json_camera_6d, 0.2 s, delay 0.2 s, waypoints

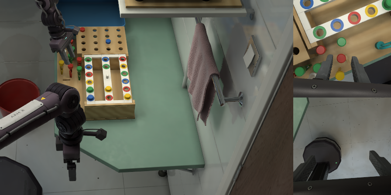R -227 194 1460, -9 65 76, 10 76 -64, 110. L -326 -166 2014, 23 72 66, -35 69 -63, 37. Base. Camera 2317, 9 -65 -76
{"right": {"position": [-0.227, 0.194, 1.460], "rotation": [0.991, -0.018, 0.133, 0.100, 0.761, -0.640], "gripper": 0.110}, "left": {"position": [-0.326, -0.166, 2.014], "rotation": [0.906, 0.086, -0.414, -0.354, 0.690, -0.631], "gripper": 0.037}, "base": [0.000, 0.000, 0.000]}

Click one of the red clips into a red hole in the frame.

{"right": {"position": [-0.226, 0.195, 1.460], "rotation": [0.990, -0.014, 0.138, 0.100, 0.763, -0.639], "gripper": 0.110}, "left": {"position": [-0.329, -0.159, 2.024], "rotation": [0.907, 0.088, -0.412, -0.354, 0.690, -0.631], "gripper": 0.037}, "base": [0.000, 0.000, 0.000]}
